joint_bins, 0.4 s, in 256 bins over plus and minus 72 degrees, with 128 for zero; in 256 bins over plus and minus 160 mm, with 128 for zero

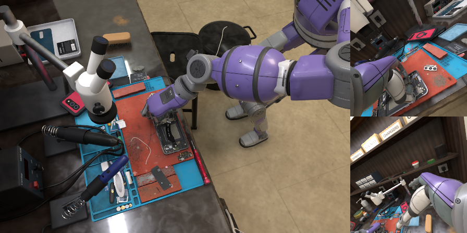R joints 83 52 -10 120 -105 68 -106, 547 -156 328, 21 85 -47, 98 -17 13, 96, tips 15 -12 123, 21 106 124, 4 106 125, -13 107 122. L joints -38 129 53 106 53 -45 75, 596 217 16, 2 -2 -100, -100 2 -2, 13, tips 18 -27 107, 17 -66 108, 6 -45 63, -10 -43 56. Torso joints 280. Camera 692 598 676, -18 -48 -86, -95 32 1

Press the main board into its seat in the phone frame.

128 128 128 128 128 128 128 255 128 128 128 128 128 128 128 128 128 128 128 128 128 128 128 131 126 124 132 32 128 128 128 128 129 127 128 128 135 128 129 134 128
